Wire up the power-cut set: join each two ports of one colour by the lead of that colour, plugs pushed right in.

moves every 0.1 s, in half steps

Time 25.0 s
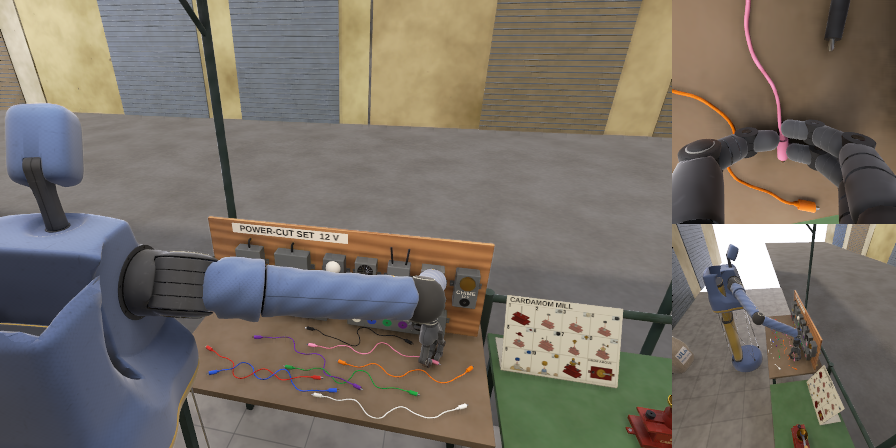C527 R593795542511599492562500579004t500483658i515506659m485514660e553656459

R497482499
R497470497499498498500i500498499
R495458498497494499500t500504498i500497499
R494448496497488497500
R491444493496484495500m500496498
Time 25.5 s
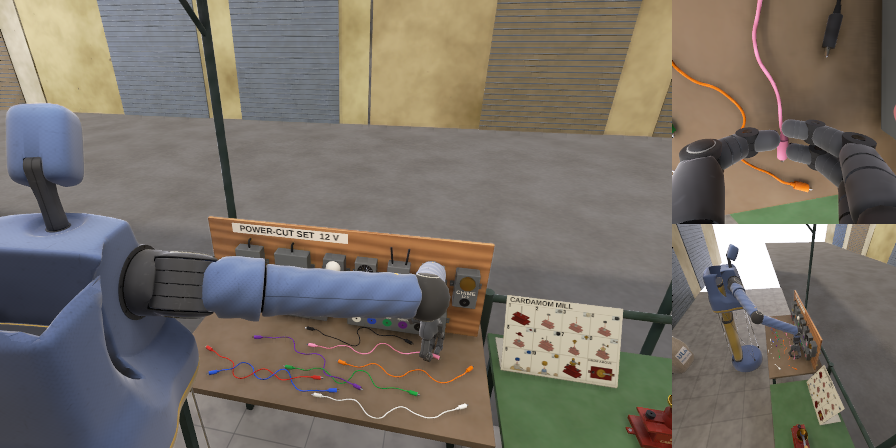C527 R592787542512599491558500582004t500484659i515507660m485514660e555652456

R488436492496478495500t500504498
R486428493495472493500
R484422491494466491500t500505498i500496498m500495498
R480416488496460489500t500506497i500495497
R478412487495454487500m500494498
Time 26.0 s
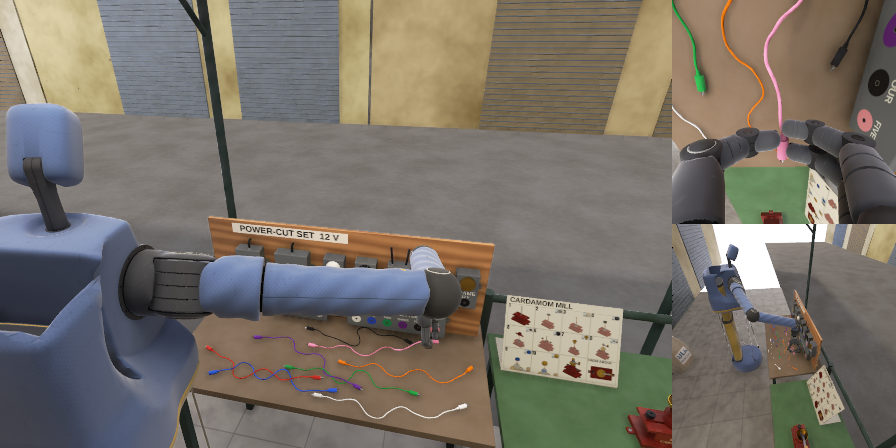C527 R589766540524597493528500596003t500484659i515506660m485514660e558642447

R476414484496450484500t500507496i500494497m500493497
R475418486497448482500t500508496i500493496m500492496
R474420483498446479500
R472422483500444478500t500509496i500493496m500491496
R473420485503444480500t500509495
